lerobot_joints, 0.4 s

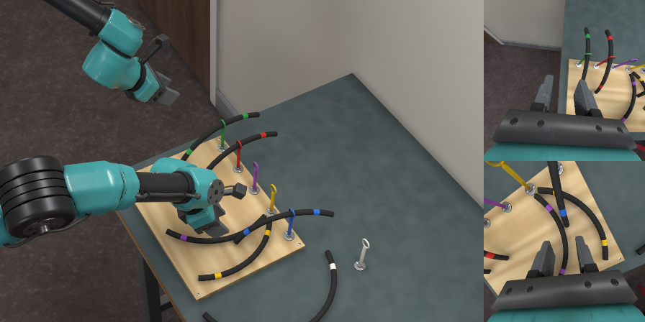R joints -6 48 86 127 -29 50, 730 -118 896, 47 -4 -88, -8 -100 -1, 38. L joints -8 33 99 97 -28 81, 687 196 1000, 68 14 -72, 21 -98 0, 38. Camera 480 -1092 2328, 19 61 -77, 97 -26 3
{"right_j1.pos": -6.3, "right_j2.pos": 47.7, "right_j3.pos": 86.1, "right_j4.pos": 127.0, "right_j5.pos": -28.8, "right_j6.pos": 49.8, "right_grip.pos": 40, "left_j1.pos": -7.7, "left_j2.pos": 32.6, "left_j3.pos": 98.8, "left_j4.pos": 97.3, "left_j5.pos": -28.3, "left_j6.pos": 81.4, "left_grip.pos": 40}

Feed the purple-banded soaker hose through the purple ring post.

{"right_j1.pos": -6.7, "right_j2.pos": 48.1, "right_j3.pos": 86.1, "right_j4.pos": 126.4, "right_j5.pos": -28.7, "right_j6.pos": 50.6, "right_grip.pos": 40, "left_j1.pos": -5.3, "left_j2.pos": 21.7, "left_j3.pos": 110.6, "left_j4.pos": 92.2, "left_j5.pos": -24.1, "left_j6.pos": 82.5, "left_grip.pos": 40}
